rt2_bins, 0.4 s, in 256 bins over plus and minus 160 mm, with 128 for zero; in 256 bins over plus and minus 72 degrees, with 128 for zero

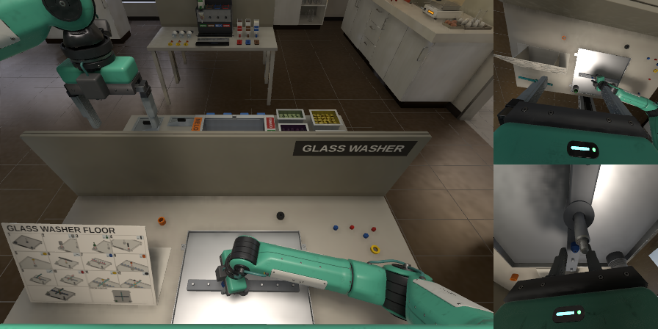R 329 74 89, -9 33 -94, -97 -26 0, 35. L 506 250 583, 0 0 -100, 0 -100 0, 110. Base. Head 0 48. Camera 134 2 867, 67 0 -75, 0 -100 0

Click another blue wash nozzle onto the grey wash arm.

0 127 109 172 128 128 128 161 128 128 128 128 128 128 0 128 128 128 128 128
